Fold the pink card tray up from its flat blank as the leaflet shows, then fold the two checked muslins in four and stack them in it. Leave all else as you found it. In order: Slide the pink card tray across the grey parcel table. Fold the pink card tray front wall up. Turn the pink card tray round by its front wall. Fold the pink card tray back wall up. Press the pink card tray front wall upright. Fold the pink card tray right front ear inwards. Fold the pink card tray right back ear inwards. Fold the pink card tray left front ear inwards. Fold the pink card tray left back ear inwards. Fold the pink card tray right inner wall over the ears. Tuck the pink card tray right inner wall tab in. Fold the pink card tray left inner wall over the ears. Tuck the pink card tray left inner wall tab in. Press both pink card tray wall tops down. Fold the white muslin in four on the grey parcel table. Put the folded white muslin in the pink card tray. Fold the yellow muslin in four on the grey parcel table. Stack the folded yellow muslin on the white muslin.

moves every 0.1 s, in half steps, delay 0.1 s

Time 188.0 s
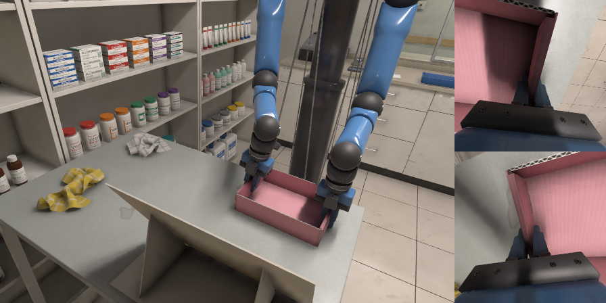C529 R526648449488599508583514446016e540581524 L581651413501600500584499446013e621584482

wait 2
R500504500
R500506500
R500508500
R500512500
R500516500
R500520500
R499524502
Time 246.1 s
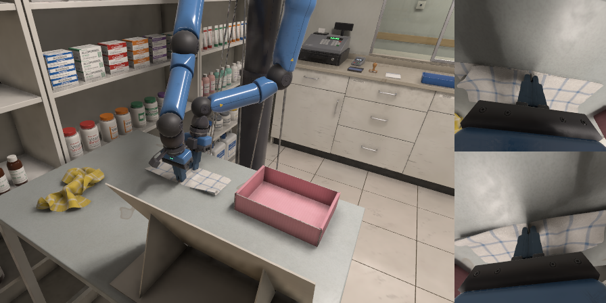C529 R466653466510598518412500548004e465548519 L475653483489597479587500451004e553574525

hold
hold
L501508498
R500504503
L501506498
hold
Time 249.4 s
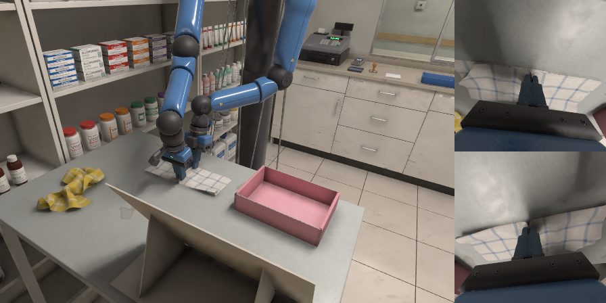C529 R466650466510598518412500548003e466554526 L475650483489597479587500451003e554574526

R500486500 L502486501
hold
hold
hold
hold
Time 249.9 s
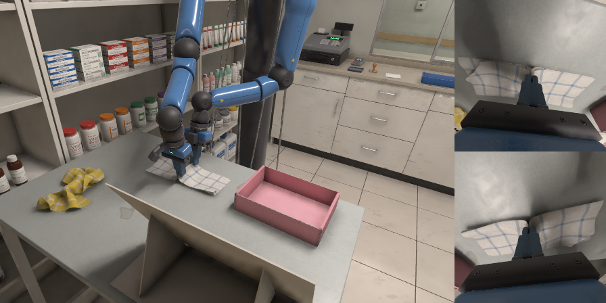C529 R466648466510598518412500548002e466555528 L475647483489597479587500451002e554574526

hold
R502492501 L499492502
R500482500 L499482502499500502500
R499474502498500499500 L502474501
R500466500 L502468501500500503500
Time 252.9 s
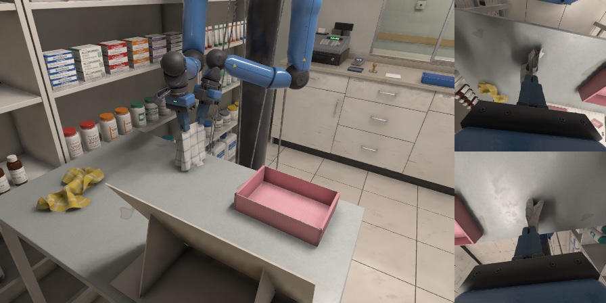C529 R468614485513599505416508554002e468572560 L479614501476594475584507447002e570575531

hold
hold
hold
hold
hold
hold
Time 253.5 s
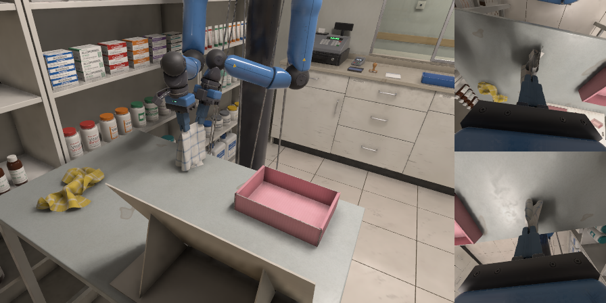C529 R468614485513599505416508554002e468572561 L479614501476594475584507447002e570575531

hold
R498492496496500502500 L500496497496500502500
R498484493493502505500 L498490493493500505500
R496476489490502509500 L496486489488500508500
R495470488485502511500 L494484485485500508500
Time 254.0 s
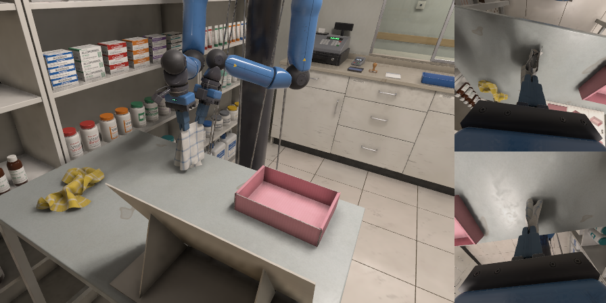C529 R468612484510599501416508554002e468572561 L479613500474592472584508446002e572575531

R494468485484502510500 L493482484484498510500
R494468485485500511500 L493482484484498510500
R494472485485500511500 L491484482484500510500
R494474482483502512500 L493488481481500510500
R494478482481502513500 L494494479480498512500
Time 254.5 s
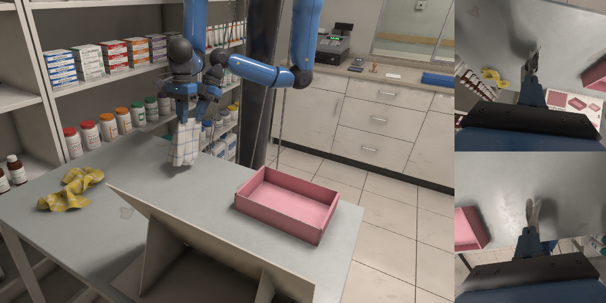C529 R466603480499599486416507554002e470573563 L477608495466584458584507446002e575574532

R496484483481502513500 L492498478480498512500
R497486485480502515500 L494500476480498512500
R497484482480502515500 L494500476479498513500
R497486482480500515500 L492500478479500513500
R496486483480500515500 L492500478480500512500
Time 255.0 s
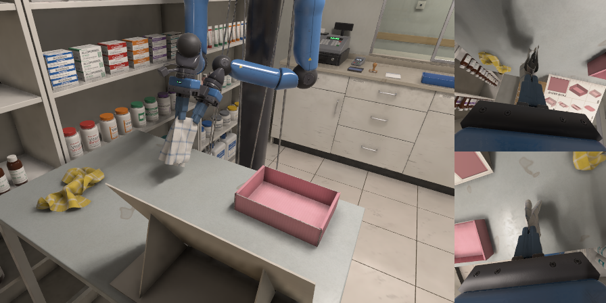C529 R465599475486594468416506554002e471574568 L475608489458569441584506446002e579574532

R497488487484502510500 L495500481484498510500
R498490490489502507500 L496500486488498508500
R499494494493500505500 L498500493
L501500498497500500500
hold
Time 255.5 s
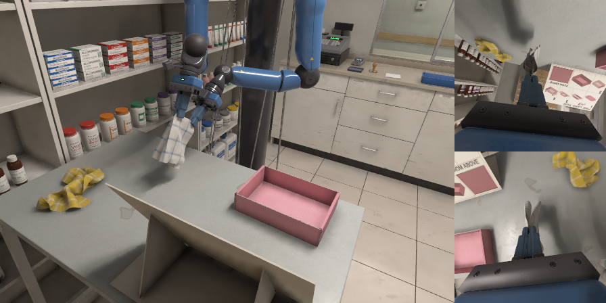C529 R465596472479588458416505554002e471574571 L473608485454559434584505446002e580573532

hold
hold
hold
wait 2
R498498496496500502500 L497500495496500502500
R496496492491500505500 L495502488492500506500
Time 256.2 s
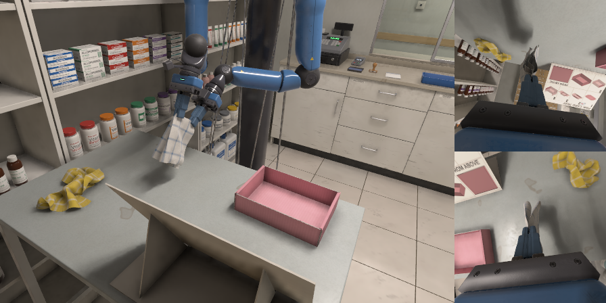C529 R465596472478587457416506554002e471574571 L473608484454558433584505446002e580573532

R496494489485502511500 L493502484487498510500
R497492487481502513500 L491502480481498513500
R497492487480500512500 L489504478479500513500
R495492488481500513500 L491504477480500512500
R496494489483502512500 L493502481484498510500
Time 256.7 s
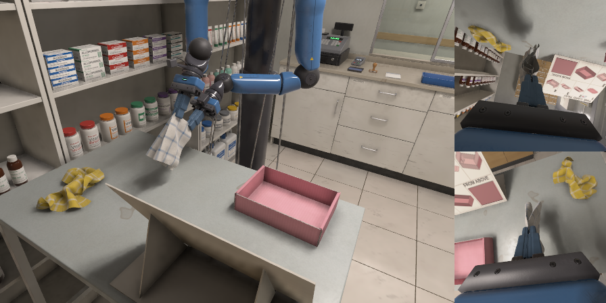C529 R464595469470578445416506554002e471575577 L471609479449542425584505446002e579574532

R492496494488502508500 L489502491489500507500
R464498515 L464502515495500503500
R447498529 L449500530499500502500
R495498503 L496500505
R549498473 L549500473
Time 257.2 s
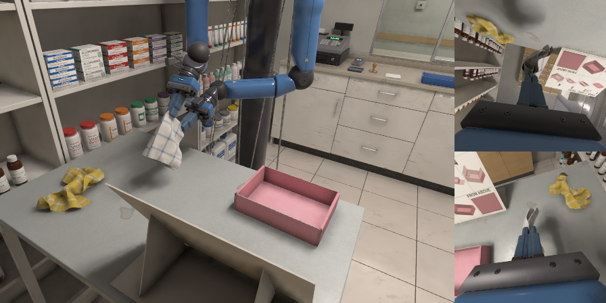C529 R457594471466572440416505554002e470575581 L463609480448534422584505446002e574574531

R534498481499500502500 L534500481
R493498505 L493500505
R480498512 L481500513
L488500508
hold
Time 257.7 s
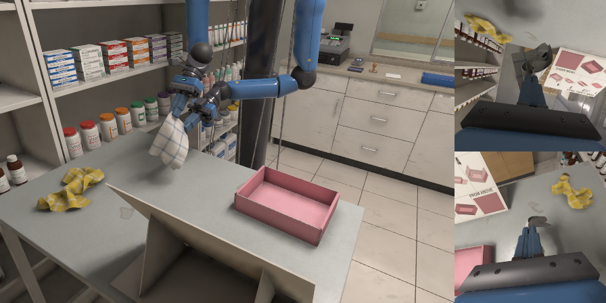C529 R460594469466572439416505554002e471575581 L467609478448534422584505446002e576574531

hold
hold
hold
hold
hold
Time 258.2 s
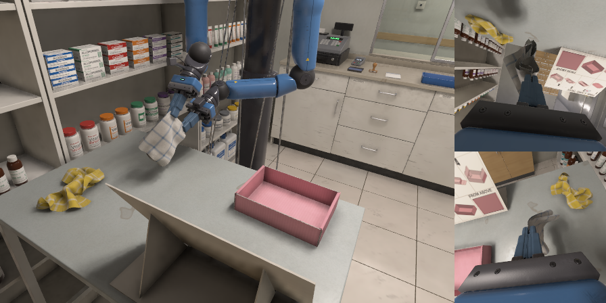C529 R460594469466572439416505554002e471575581 L467609478448534422584505446002e576574531

hold
hold
hold
hold
hold
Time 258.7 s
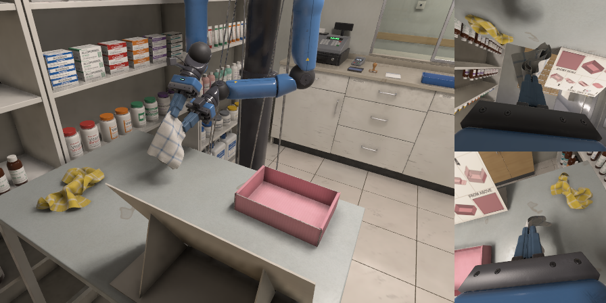C529 R460594469466572439416506554002e471575581 L467609479448534422584505446002e576574531

hold
hold
hold
hold
R500500500
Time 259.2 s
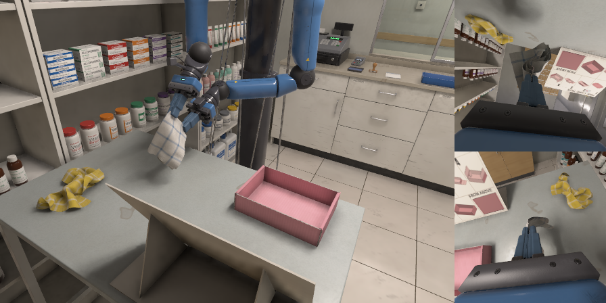C529 R460594469466572439416505554002e471575581 L467609479448534422584505446002e576574531

hold
hold
hold
hold
hold
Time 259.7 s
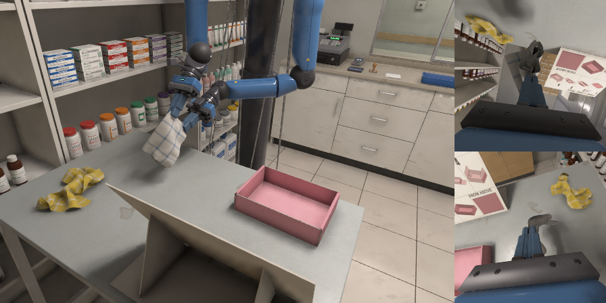C529 R460594469466572439416505554002e471575581 L467609479448534422584505446002e576574531

hold
hold
hold
hold
hold
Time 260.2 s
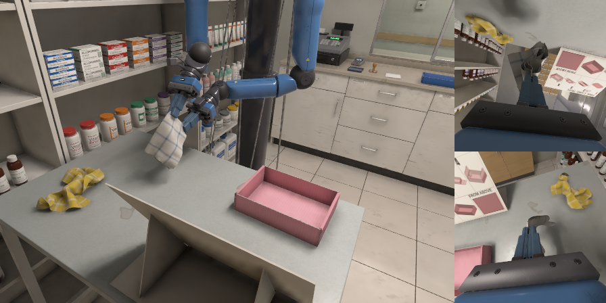C529 R460594469466572439416505554002e471575581 L467609479448534422584505446002e576574531

hold
hold
hold
hold
hold
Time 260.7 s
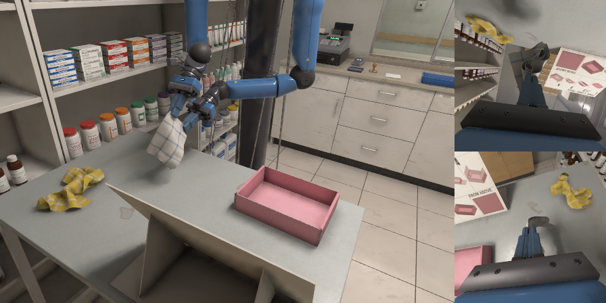C529 R460594469466572439416505554002e471575581 L467609479448534422584505446002e576574531

hold
hold
hold
hold
hold
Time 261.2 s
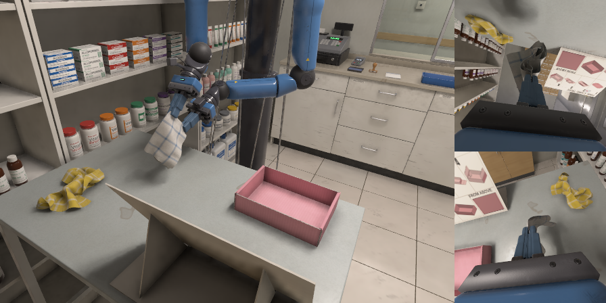C529 R460594469466572439416505554002e471575581 L467609479448534422584505446002e576574531

hold
hold
hold
hold
hold
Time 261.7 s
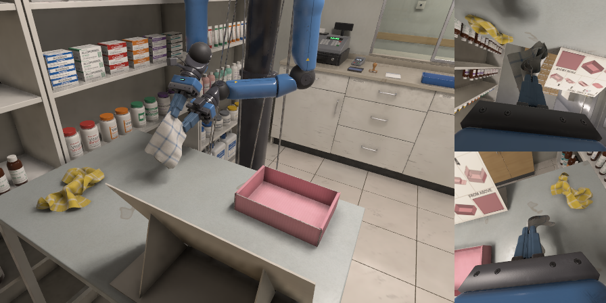C529 R460594469466572439416505554002e471575581 L467609479448534422584505446002e576574531

R502500501505500497500 L505498504505500497500
R505500504511500493500 L509496510511500493500
R509500508516498490500 L513492516516500490500
R509502510521498487500 L516490518521502487500
R509504510523498485500 L517490520523502485500
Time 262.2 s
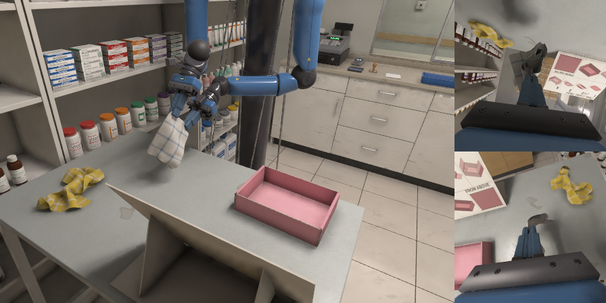C529 R461594470471579446416505554002e471575576 L469608481450545426584505446002e578574531

R511504509521498487500 L516490521521500487500
R508502509517500488500 L512492517517500488500
R506500508513500490500 L508496512512502492500
L506498505507500495500
hold
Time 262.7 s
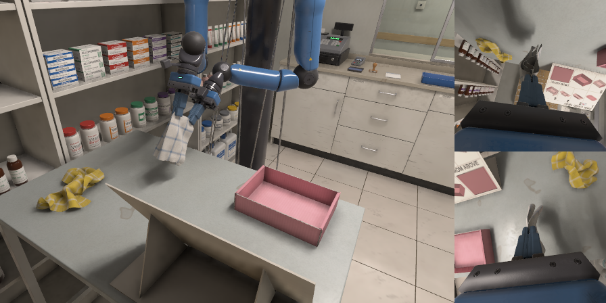C529 R464595473481590460416506554002e471574570 L472606486455561435584505446002e579574531

hold
R500500500 L500500500500500500540
L499500502500500500540
L500500500500500500540
L500500500500500500540
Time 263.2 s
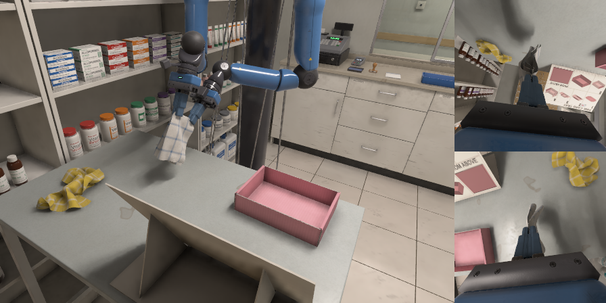C529 R464595473481590460416506554002e471574570 L472606486455562435584505446007e578574531

L500498500500500500540
L500498500500500500529
hold
hold
hold
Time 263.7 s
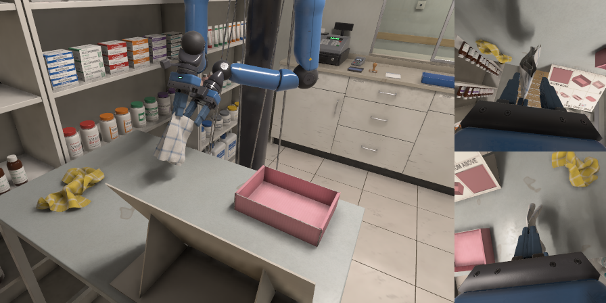C529 R464595473481590460416506554002e471574570 L473606486455562435584505446056e578574531

hold
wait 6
L497504497
L494510492
L490516487
L489520485
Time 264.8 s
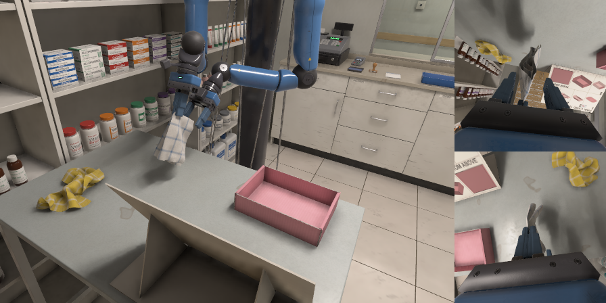C529 R464595473481590460416506554002e471574570 L471609484455562435584505446058e577574532

L490518487
L493514489
hold
hold
L500498500500500500460
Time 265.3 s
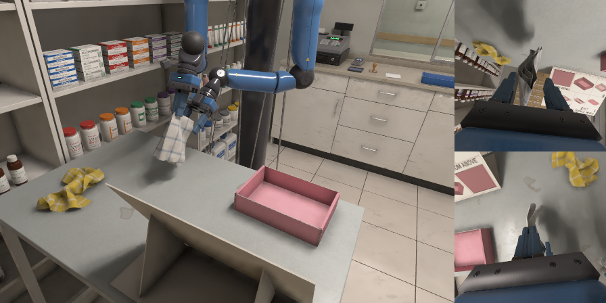C529 R464595473481590460416506554002e471574570 L470612482455562435584505446058e575574532

L500500500500500500460
L500500500500500500460
hold
hold
L500500500500500500460
L502500501500500500470
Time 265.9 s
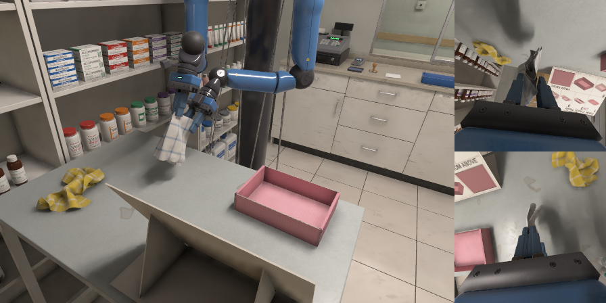C529 R464595473481590460416506554002e471574570 L470612482455562435584505446018e575574532

hold
L500498500
hold
hold
hold
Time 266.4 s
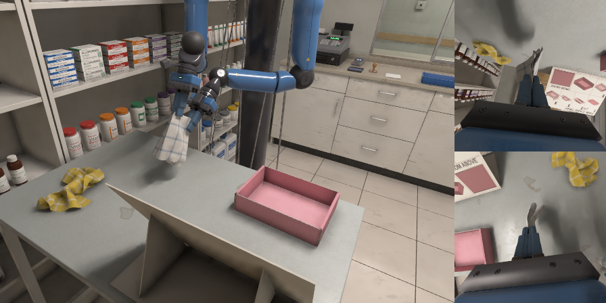C529 R464595473481590460416506554002e471574570 L470611482455562435584505446007e575574532

hold
hold
hold
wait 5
R501504506505500497500 L504502508504502498500
R503512513511500493500 L506506518509502495500
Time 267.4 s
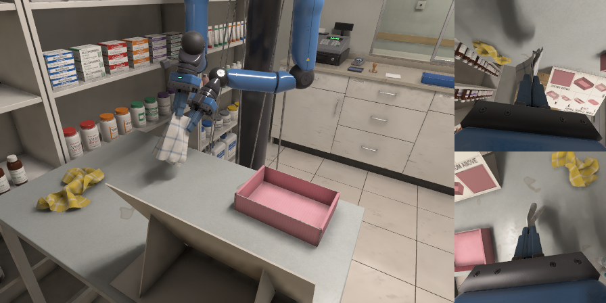C529 R464596473482590461416506554002e471574569 L470612482455563436584505446007e575574532

R505518519515498489500 L508508528515502492500
R505522525519498487500 L510508535520502488500
R505522528520498485500 L512510536523502488500
R505524528521498484500 L512512536523502488500
R505524528521498484500 L512512536521502487500
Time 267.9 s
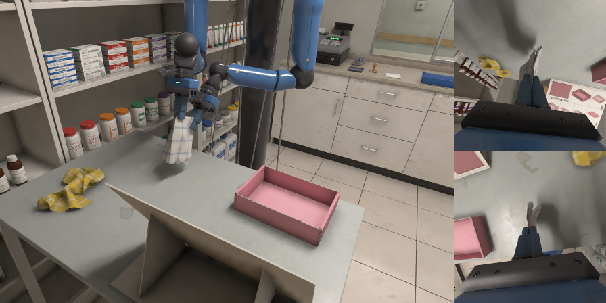C529 R465602480494597478416507553002e470574568 L473615491461578450584507446007e575574532

R507524526520498485500 L512512536521502487500
R507524526520498485500 L512510536523500488500
R505522525520500485500 L512510536523500488500
R505518522516500487500 L510508529518502491500
R503512515510498491500 L506506521511502493500
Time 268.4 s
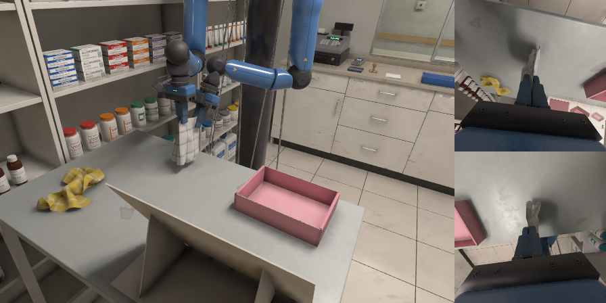C529 R467608487508600496416509554002e469573566 L476617501470590468584509446007e572575531

R501506508 L504504511507500495500
hold
hold
hold
hold
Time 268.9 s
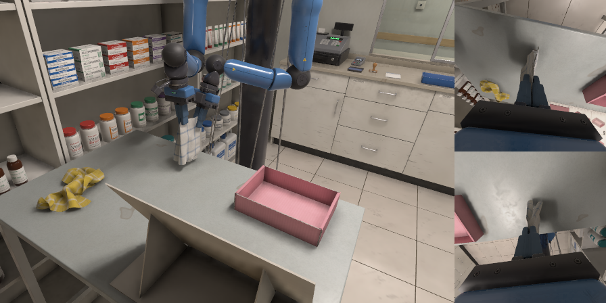C529 R467609488510600498416509553002e468573566 L476618502472591470584508447007e571575531

hold
hold
hold
hold
hold
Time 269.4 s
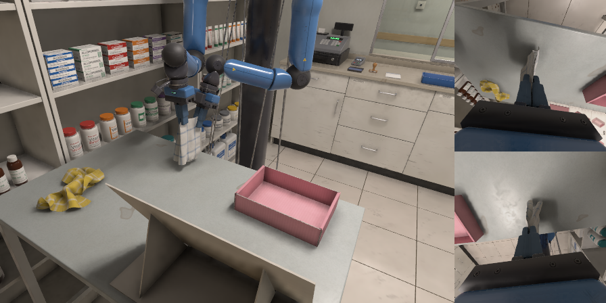C529 R467609488510600498416509553002e468573566 L476618502472591470584508447007e571575531

hold
hold
hold
hold
hold
hold
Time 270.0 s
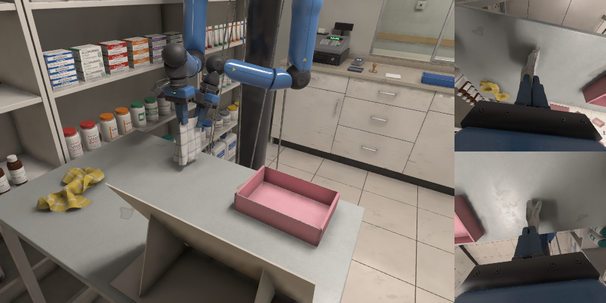C529 R467609488510600498416509553002e468573566 L476618502472591470584508447007e571575531

hold
hold
B501504500
B502513500
B505524500
B507534500
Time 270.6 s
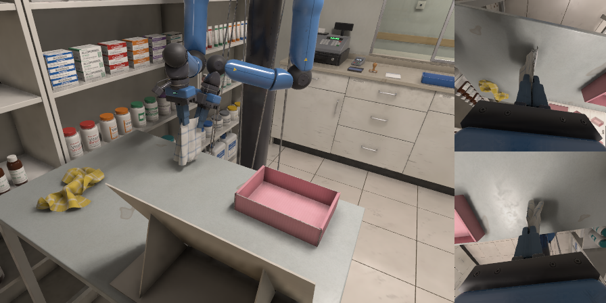C529 R470609486510599497416510553002e472573562 L479618500472591470584508447007e575575528

B508543500
B509551500
B511556500
B512559500
B512560500
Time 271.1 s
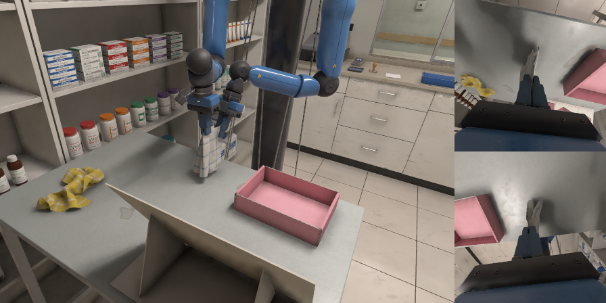C529 R493609465509600498416509553002e495573543 L503618479472591470584508447007e598575508

R500500500 B511559500
B511557500
B510553500
B509547500
B508541500
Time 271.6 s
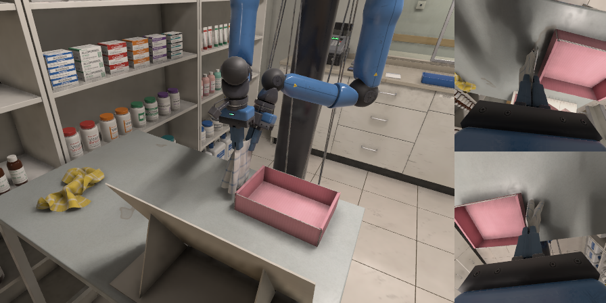C529 R517609444509600498416509553002e518573522 L527618458472591470584509447007e621575488

B506532500
B504522500
B502511500
hold
hold
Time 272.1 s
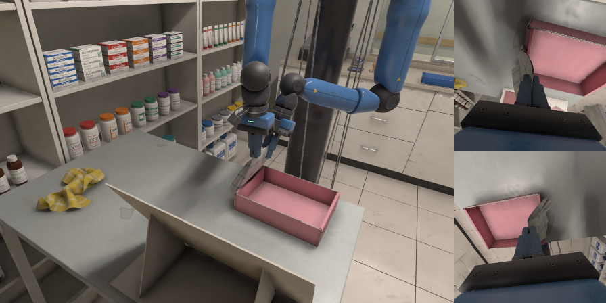C529 R526609437509600498416509553002e527573515 L535618451472591470584509447007e630575481

hold
hold
hold
hold
B500500500
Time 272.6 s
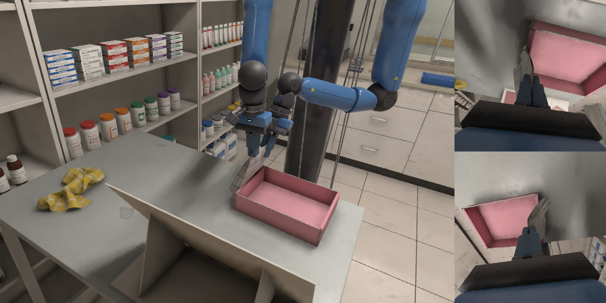C529 R525609438510600498416509553002e526573515 L535618452472591470584508447007e629575481

hold
hold
hold
hold
hold
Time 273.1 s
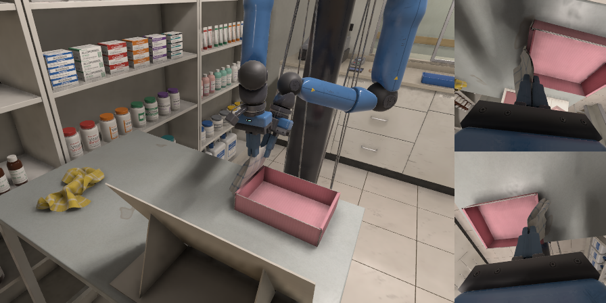C529 R524609438510600498416509553002e526573515 L534618452472591470584508447007e629575481

R507510495501500498500 L504508498501500498500
R511520493504500498500 L506516499504500498500
R515532492504500498500 L508526499504500498500
R520540488505500497500 L511532499505502497500
R524542486507500495500 L514534496507502498500
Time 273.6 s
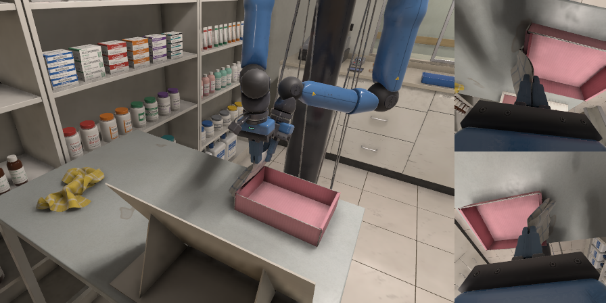C529 R528616436511599502416509554002e527573513 L536624452474593473584508446007e630575481

R526542485507500498500 L515534494507500498500
R527540483506500499500 L520532491505500497500
R528538482504500498500 L523530488504500498500
R529538480503500497500 L524530486506500499500
R529538480503500500500 L523528488506500499500
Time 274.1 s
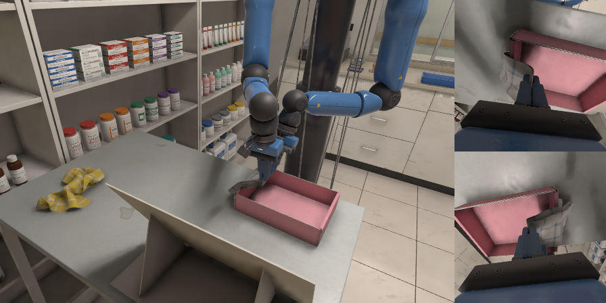C529 R536627431514599508416507554002e528571507 L542633449475595479584510447007e633574483

R529536480503500500500 L524526486503502500500
R530532476503500500500 L527524486503502500500
R532528474 L528520485504500501500
R532526474499500502500 L530518483
R532524474500500503500 L531516484503500503500
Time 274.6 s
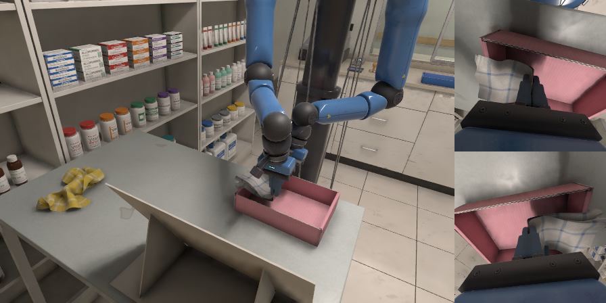C529 R545637426513598512416505553003e531568498 L549640444475595482584512447007e636574486

R532522474 L531516484
R530524473499502502500 L531516484502502501500
R530524473500502503500 L528514485503502503500
R530520473499502504500 L528514485502500504500
R530520473 L530512486502500504500
